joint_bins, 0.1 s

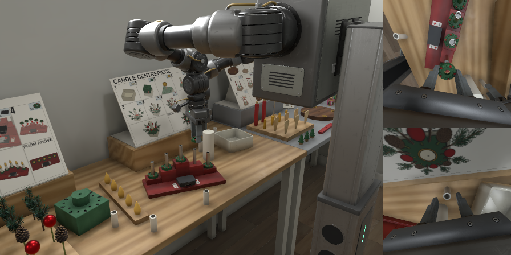R joints 72 6 -106 58 -66 -6 140, 565 -108 856, 0 0 -100, 6 -100 0, 42. L joints 87 9 -114 107 -68 -10 68, 424 82 950, 0 0 -100, 88 -48 0, 39. Torso joints 877. Base. Camera -339 942 1432, 63 -69 -36, -74 -67 -2

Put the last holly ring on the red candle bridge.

128 128 128 128 128 128 128 97 125 128 127 126 130 126 125 0 128 128 128 128
